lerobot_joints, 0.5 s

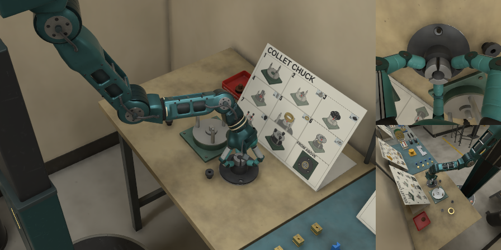R joints 23 19 68 -29 -59 -131, 488 -221 885, 0 0 -100, -45 89 0, 47, tips 0 -32 137, 27 16 137, -27 16 137. Torso joints 836. Base. Camera -266 -998 2101, 41 58 -70, 81 -59 -1
{"j1.pos": 22.8, "j2.pos": 19.5, "j3.pos": 68.4, "j4.pos": -29.0, "j5.pos": -58.6, "j6.pos": -130.6, "grip.pos": 32, "thumb_x.pos": 0.0, "thumb_y.pos": -31.9, "thumb_z.pos": 136.5, "index_x.pos": 27.4, "index_y.pos": 15.8, "index_z.pos": 136.6, "middle_x.pos": -27.3, "middle_y.pos": 15.8, "middle_z.pos": 136.7, "t1.pos": 836.2, "forward.pos": 0.0, "left.pos": 0.0, "turn_left.pos": 0.0}

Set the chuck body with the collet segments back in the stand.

{"j1.pos": 22.8, "j2.pos": 19.4, "j3.pos": 67.9, "j4.pos": -29.3, "j5.pos": -58.1, "j6.pos": -130.2, "grip.pos": 25, "thumb_x.pos": 0.0, "thumb_y.pos": -27.9, "thumb_z.pos": 136.4, "index_x.pos": 23.1, "index_y.pos": 13.7, "index_z.pos": 136.1, "middle_x.pos": -23.1, "middle_y.pos": 13.7, "middle_z.pos": 136.3, "t1.pos": 836.1, "forward.pos": -0.1, "left.pos": 0.0, "turn_left.pos": 0.0}
